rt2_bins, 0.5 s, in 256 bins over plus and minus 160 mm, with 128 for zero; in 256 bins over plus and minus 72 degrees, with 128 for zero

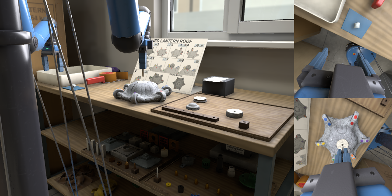R 504 -78 150, 0 -1 -100, -96 -28 0, 7. L 439 414 120, 0 0 -100, 0 -100 0, 94. Base. Camera -498 -594 296, 87 43 -25, 44 -90 -1

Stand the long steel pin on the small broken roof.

0 129 130 128 128 128 128 254 128 128 128 128 128 128 0 128 128 128
